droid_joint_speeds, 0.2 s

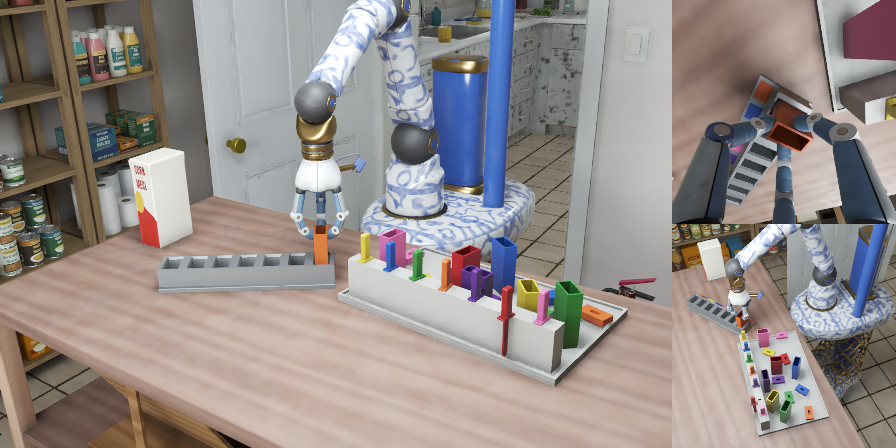R joints 2 15 7 106 -3 60 -28, 472 32 1071, -1 -1 -100, 82 58 -1, 26, tips 0 -21 146, 18 10 146, -18 11 146. Torso joints 580. Base. Camera 1477 826 1611, -74 -56 -38, -59 81 -4

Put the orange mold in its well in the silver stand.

[0.00, 0.00, 0.00, 0.00, 0.00, 0.00, 0.00, 0.82, 0.000, -0.052, 0.019, 0.070, 0.032, 0.030, -0.075, 0.033, 0.031, -0.001, 0.000, 0.000, 0.00]
